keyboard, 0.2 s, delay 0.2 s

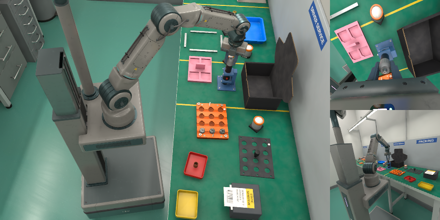R 322 1061 1044, 0 100 0, 94 0 -34, 30. Base. Camera 1229, 0 82 58, 100 0 0

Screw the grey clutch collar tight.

> k1 e10 x30
